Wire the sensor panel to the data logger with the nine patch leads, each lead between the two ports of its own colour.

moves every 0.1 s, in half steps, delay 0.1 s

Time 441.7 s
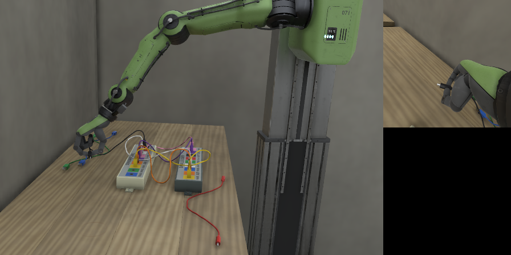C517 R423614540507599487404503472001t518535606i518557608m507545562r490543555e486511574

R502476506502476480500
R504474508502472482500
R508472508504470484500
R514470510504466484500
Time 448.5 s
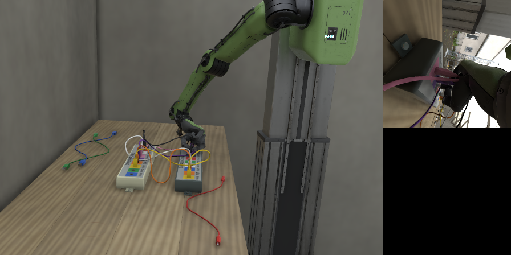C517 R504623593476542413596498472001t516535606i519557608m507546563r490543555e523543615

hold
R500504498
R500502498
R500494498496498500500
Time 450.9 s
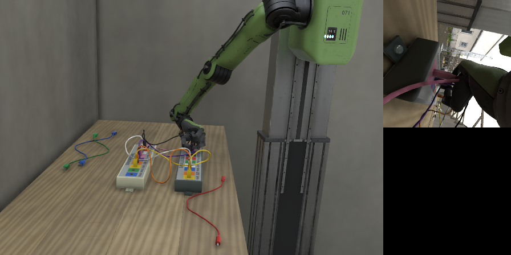C517 R504622593475540412594490468001t516535606i519556608m507545562r490543555e525550610

R502512496498506500500
hold
R504506494498504500500
hold
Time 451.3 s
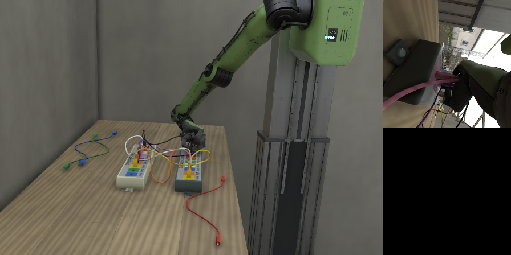C517 R504623594473541413594490466001t516535605i519556608m507546562r490543555e526552608

hold
R504496494494498500500
R504488494492494500500
R502488494
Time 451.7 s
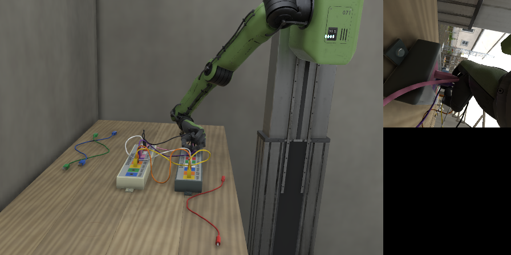C517 R504623594474540412594490467001t517535606i519556608m507546562r490543555e526551609

hold
hold
R506498498498500500500
hold
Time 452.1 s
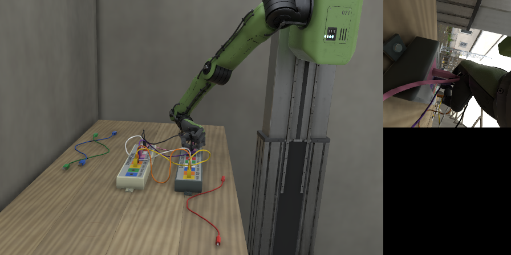C517 R504621593475539411594489469001t517535606i519556608m507545562r490543555e525550610

hold
R500504498498502504500
R500506498498502508500
R502510498498502508500
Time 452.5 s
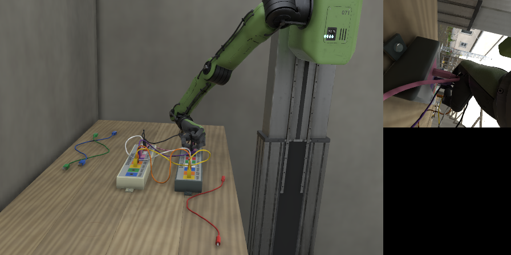C517 R504622593474538411594491469001t517535606i519556608m507545562r490543555e526550610

R504512496500502504500
R502512496500504502500
R502510496500506500500
hold
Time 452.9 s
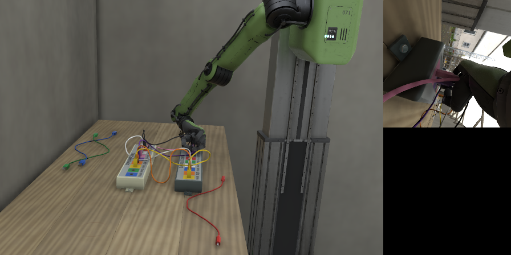C517 R503623593472538412594494467001t516535605i519556608m507546562r490543555e526551609

hold
hold
hold
R504506494496502502500
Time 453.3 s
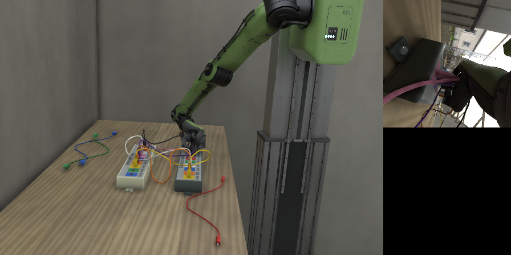C517 R504623594472539413594493467001t516536605i519557608m507546562r490543555e526551609

R502502494494500502500
R502492496492496500500
R502488496492496498500
hold
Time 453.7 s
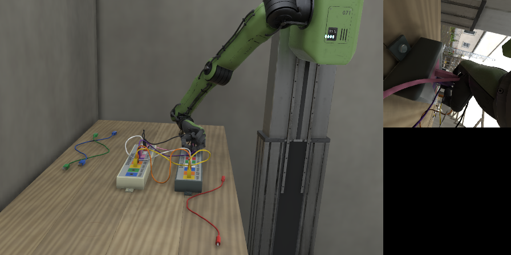C517 R503622594473538412595493469001t517535605i519556608m507546562r490543555e526550610

hold
hold
R504498498
hold
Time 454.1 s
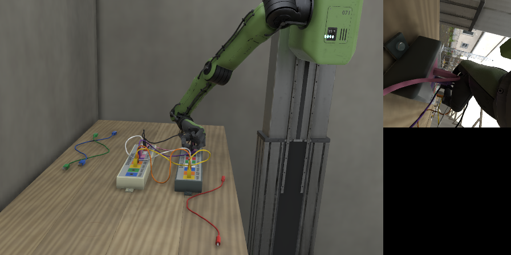C517 R504622593474537411595492469001t517535605i519556608m507545562r490543555e526550610

hold
R504502496498500502500
R504504496498502504500
R502508498
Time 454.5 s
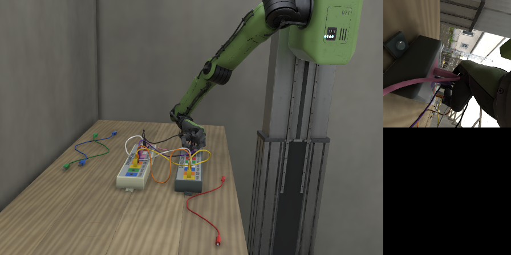C517 R504622593474536410595493470001t517535605i519556608m507545562r490543555e526550610

R502510496500504500500
R502510496500506500500
R504508496
R504506496
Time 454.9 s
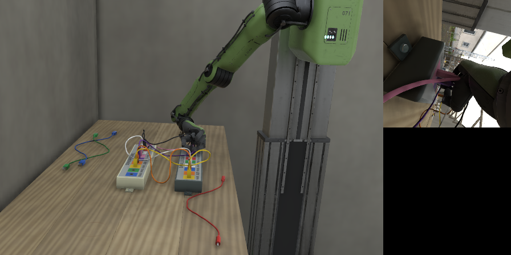C517 R504623593472537412594494467001t517535605i519556608m507546562r490543555e526552608

R504506494498502502500
hold
R504504494
R504506494
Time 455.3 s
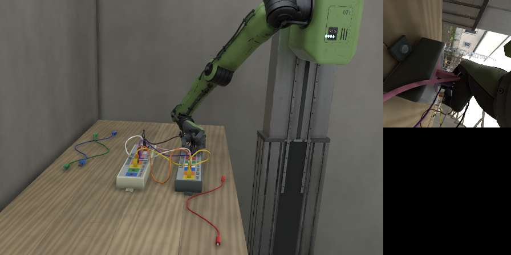C517 R504623593472538412594495467001t516535605i519557608m507546562r490543555e526551609

R504510494496504500500
R504512494498504502500
hold
hold
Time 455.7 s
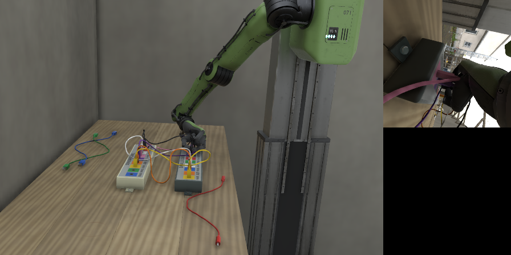C517 R504624594471540413594496467001t516536605i519557608m507546562r490543555e526551609

R504506494
hold
hold
R504508494t504521488i505480486
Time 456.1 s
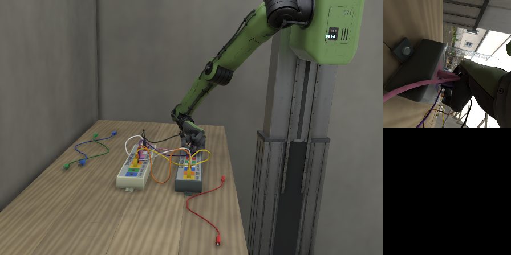C517 R503624594471541414594496466001t516536605i518557608m507546562r490543555e526550609

R504512494494504502500t504523486i505478484
R506510494
hold
hold
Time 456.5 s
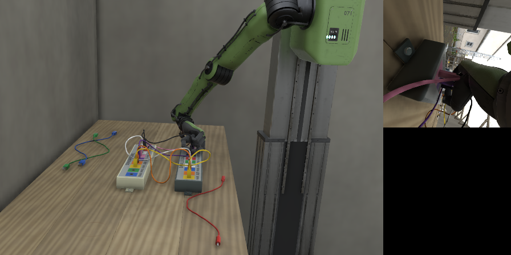C517 R503625594471543414594496466000t516537605i518558608m506546563r490543555e526550610

hold
hold
R506504494t504519488i504479486m500499501r500500501
R504502496t503508496i502490493m500498506r500498505
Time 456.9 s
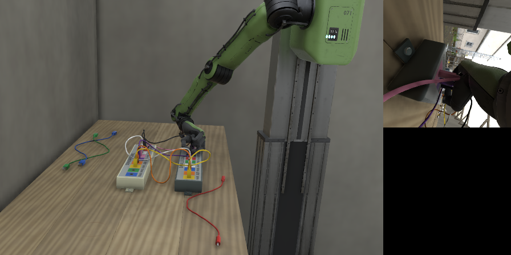C517 R503625594471543414594496466000t516537605i518558608m506546563r490543555e526550610

Rt502496501i500503499m500499507r500498508
Rt501492502i499506499m500496507r500500507
R506502494t501490502i499506499m500499508r500499506
R506500494t501492502i500505499m500498507
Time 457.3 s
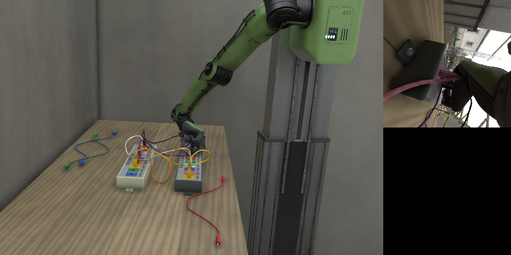C517 R503625594470542414594496466007t517532607i518563608m506544569r490542563e526551609

R502496498494496502500t501496500i500502500m500499507
R500488504500490502500t501498499i500499500m500499507
R502480510506486502500t501500499m500499507
R506472510510484502500i500499500m500499505
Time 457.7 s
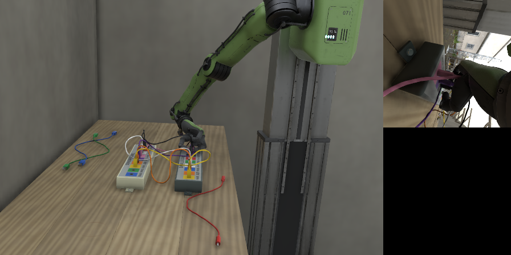C517 R503624596474544414595498470014t518526607i518566607m506544575r490540566e525547613

R510472508508486500500t500502499
R510478504506490500500t500503499
R508488500t499502500m500500497
Rm500500496
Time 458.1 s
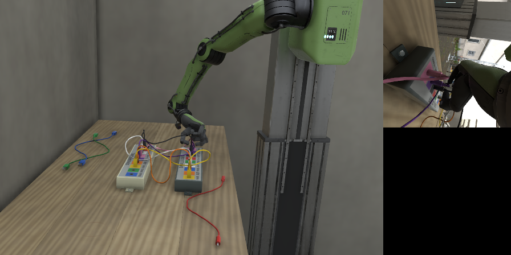C517 R505620597481549415598500478012t518528606i518566608m506543578r490540566e519533621

hold
Rt500501500
hold
hold
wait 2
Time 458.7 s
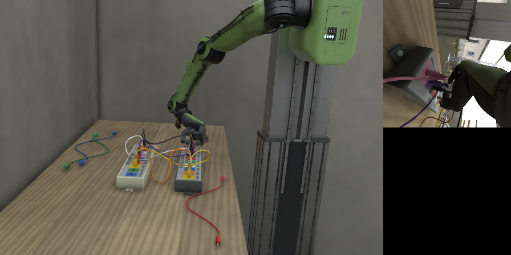C517 R505620597481549415598500479010t517529606i518565607m506543575r490540566e519532621

R500502498
hold
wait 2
Rt500499501i499501502
Rt501493509i498509511
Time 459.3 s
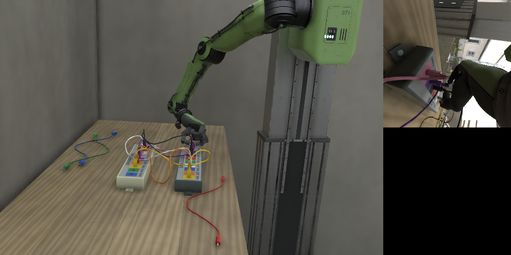C517 R505620597481549415598500479010t517529606i518565608m506543575r490540566e519532621

Rt501478517i497524517
Rt500467515i498532513
Rt498468507i500525505
Ri501516499
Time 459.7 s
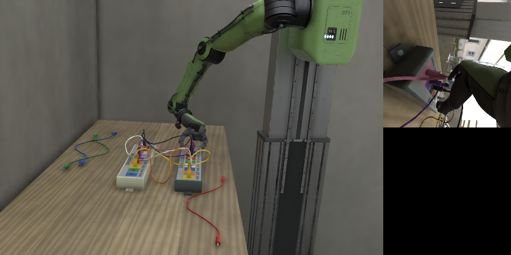C517 R505620597481549415598500479053t518502624i514596625m506543575r490540566e519532621

Rt498491498
hold
hold
hold
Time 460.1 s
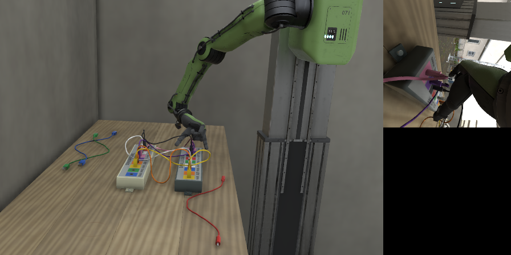C517 R505620597481549415598500479071t516488623i515604624m506543575r490540566e519532621

Rt500514501i500492501
Rt500518502i500488501
Rt500517501i500488500
Rt499514500
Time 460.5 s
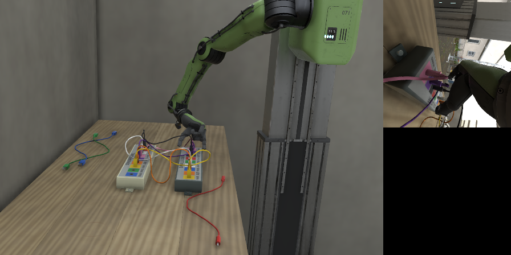C517 R505620597481549415598500479051t516502624i515593627m506543575r490540566e519532621

Rt499512500i500491499
Rt500512500i500487500
Rt500510500i500487500
Rt500509500i500488500
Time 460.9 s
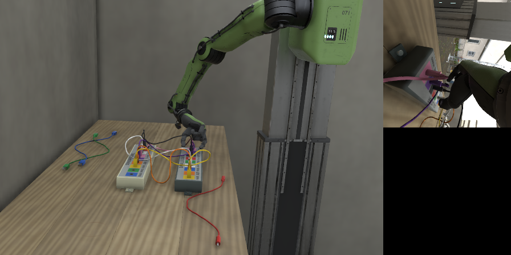C517 R505620597481549415598500479030t515517624i515580625m506543575r490540566e519532621

Rt500508500i500488500
Rt500508500i500489500
Rt500502499i500497499
Rt502518495i503482495m500500498r500500498
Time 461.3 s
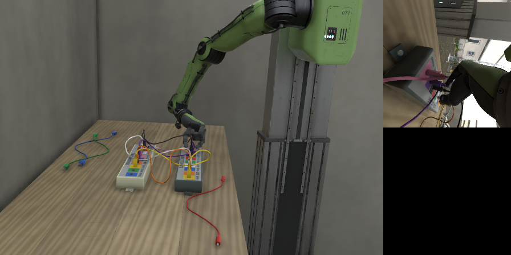C517 R505620597481549415598500479013t515527624i515566625m506543574r490540566e519532621

Rt500503500i500496500m500501500r500500501
Ri499500501r500500501
Rt500500501i499501500r500500501
Rt502522492i503479491m500500497r500500497
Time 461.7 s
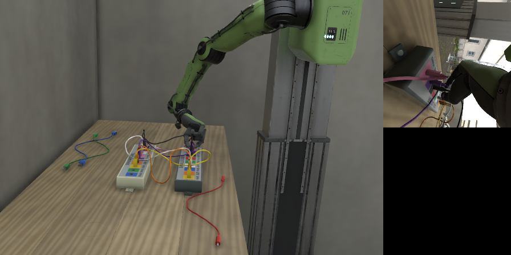C517 R505620597481549415598500479006t515532624i516561625m506544574r490540566e519532621

Rt500499500i500502501m500499500r500500499
Rt501508498i501494499m500499499r500500499
Rt499492502i498509503m500500502r500500502
Rt499492502i499507502
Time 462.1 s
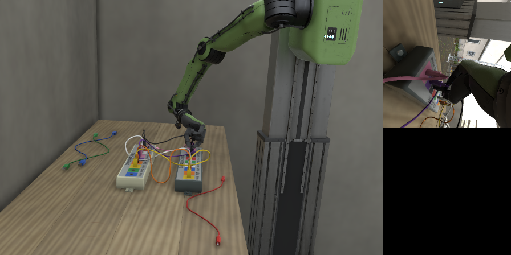C517 R505620597481549415598500479000t516537623i516556624m506543573r490540565e519532621

Rt499491502i498509502r500500501
Rt500497501i500502501
Rt500501500
Rt501508500i501493500
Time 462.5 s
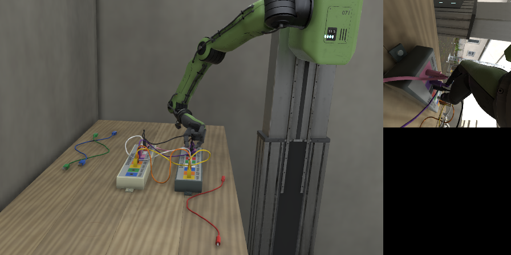C517 R505620597481549415598500479010t515529625i515564626m506544575r490540566e519532621

Ri501492500
Rt500506499i501492499
Rt500506499i501492499
Rt500503500i500496500
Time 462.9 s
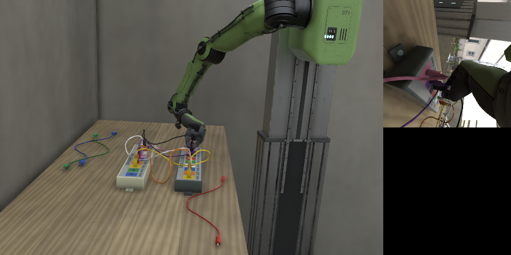C517 R505620597481549415598500479000t515536624i516556626m506544575r490540566e519532621

Rt501504499i501495498m500500499r500500499
Rt501510497i502489496m500500497r500500497
Rt501509497i502490497
Rt500507498i501492498m500500497r500500497
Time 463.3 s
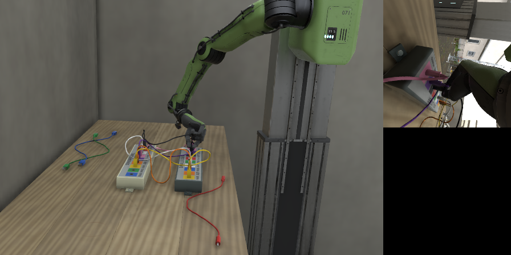C517 R505620597481549415598500479000t515537625i516554626m506544573r490540564e519532621

Rm500500497r500500497
Rm500500497
R500500500m500500497r500501498
hold
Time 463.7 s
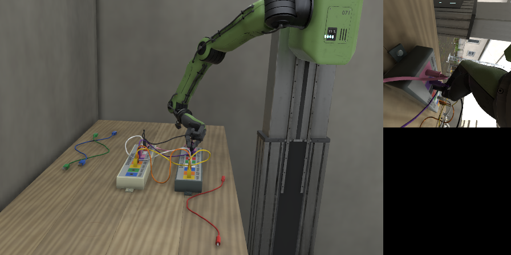C517 R505620597481549415598500479000t515537625i516554626m506544569r490541561e519532621

hold
R498506500502502500500t501512497i502487496
R496512498502504500500t502518493i504481492m500500499r500501499
R496516498502506500500t503523491i505476489m500500497r500501498
R494516498t504527488i506471486r500501497
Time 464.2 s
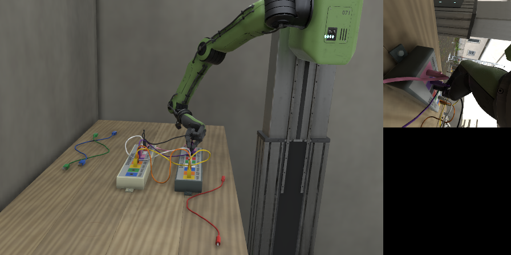C517 R505620597480550415597500477000t514538625i516554626m506544567r490542560e519533620

R494516500502504500500t505531486i507468483m500500497
Rt506534483i508464480m500501498r500501498
Rt507537480i509461477
Rt508540477i510458473
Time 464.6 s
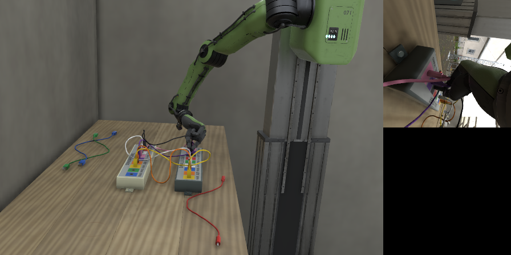C517 R505621597479549415597499476000t513539624i516554626m506544564r490543557e520535620

hold
hold
R498510500502500502500t506528486i507469483m500499502r500499502
R500506498500500500500t504505496i502493495m500499507r500499505
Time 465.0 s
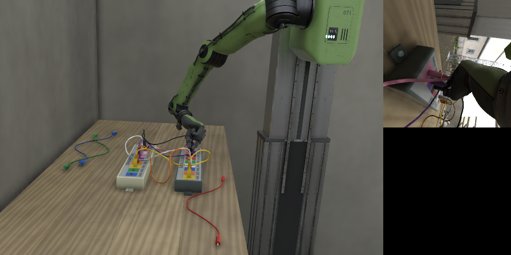C517 R505621597479549415597499476000t513540624i516554626m506545563r490543556e520535619

Rt502488500i499512499r500496507
R498506500t502486501i499514500r500498507
Rt502485501i499515500m500500502r500499505
Rt501492501i499507500m500500502
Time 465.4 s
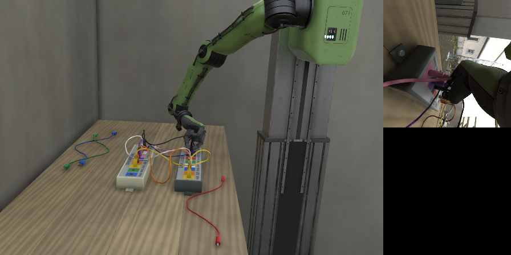C517 R504621597480549415597498476007t514532624i516563625m506544570r490540563e520535620

Rt500499500i500501500m500500502
R502498502i500498500m500500502
R500492512502500500500t500502500i500498500m500500502
R500484522502498498500
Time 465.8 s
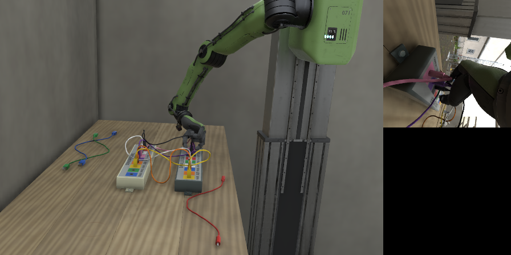C517 R505621597479549415597499476016t515525624i515569625m507544572r490540566e520535620

R502468528498496496500
R506450532492496492500m500500501
R506432530482494488500
R504424518472490490500
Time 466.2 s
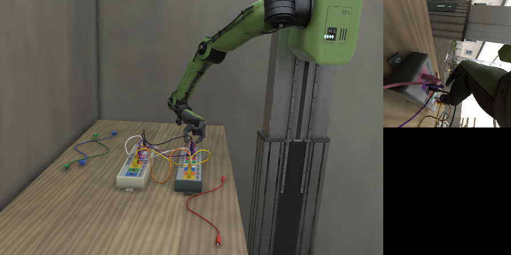C517 R505615603483548414597495478015t515526624i515568625m507544574r490540566e520531622

R504432488462484502500
R504448458454480516500
R506462446450482528500
R506472448450484536500
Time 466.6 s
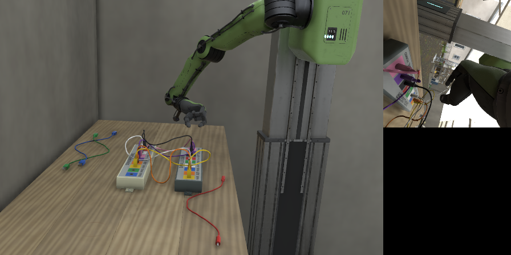C517 R507599601493524403599493491015t515526624i515568625m507544574r490540566e518530621

R504474450452486540500
R502476454456488536500
R502484472474492520500
R502496490494498504500
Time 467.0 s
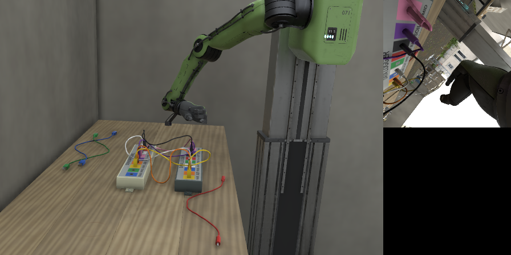C517 R508592590502488401598519499015t515526624i515568625m507544574r490540566e515530619

R500502504506500494500
R500506508510502492500
R500504506506502494500
hold
